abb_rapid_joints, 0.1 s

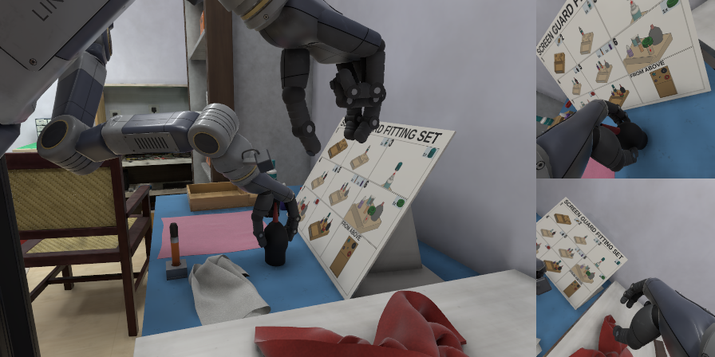R joints 92 50 -53 113 69 -86 -13, 418 -400 274, 20 4 -98, 96 17 20, 40, tips 15 19 124, 24 74 125, 6 74 125, -10 40 66, -21 39 59. L joints -86 45 56 66 -67 -74 60, 434 -142 54, 0 1 -100, -94 -33 0, 41, tips 15 -19 124, 24 -75 125, 7 -75 124, -10 -41 61, -21 -40 55. Torso joints 625. Base. Camera 250 -722 310, 28 93 -23, 96 -28 0
T_ROB_R: MoveAbsJ [92.2,50.0,-52.6,113.1,68.9,-85.6,-12.5], vmax, fine, tool0;
T_ROB_R: g_MoveTo 39.8;
T_ROB_R: Set_thumb [15.0,19.1,124.1];
T_ROB_R: Set_index [23.7,74.0,125.2];
T_ROB_R: Set_middle [6.5,73.9,125.3];
T_ROB_R: Set_ring [-9.6,40.5,66.3];
T_ROB_R: Set_little [-20.9,38.8,59.3];
T_ROB_L: MoveAbsJ [-86.4,44.9,56.1,65.9,-67.4,-74.2,59.7], vmax, fine, tool0;
T_ROB_L: g_MoveTo 40.7;
T_ROB_L: Set_thumb [15.1,-19.0,123.8];
T_ROB_L: Set_index [23.8,-74.9,124.9];
T_ROB_L: Set_middle [6.6,-74.6,124.5];
T_ROB_L: Set_ring [-9.8,-40.7,60.7];
T_ROB_L: Set_little [-21.2,-39.8,55.5];
Set_torso [625.2];
Set_base [0.0,0.0,0.0];

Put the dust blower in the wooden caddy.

T_ROB_R: g_MoveTo 40.0;
T_ROB_R: Set_thumb [15.2,19.5,124.2];
T_ROB_R: Set_index [23.7,73.4,125.3];
T_ROB_R: Set_middle [6.5,74.1,125.4];
T_ROB_R: Set_ring [-9.7,40.1,66.1];
T_ROB_R: Set_little [-20.7,38.8,59.3];
T_ROB_L: g_MoveTo 25.7;
T_ROB_L: Set_thumb [16.1,-33.0,121.8];
T_ROB_L: Set_index [22.8,-67.9,123.9];
T_ROB_L: Set_middle [6.6,-67.6,123.5];
T_ROB_L: Set_ring [-9.8,-40.8,58.4];
T_ROB_L: Set_little [-21.2,-40.8,53.5];
Set_base [0.1,0.0,0.0];
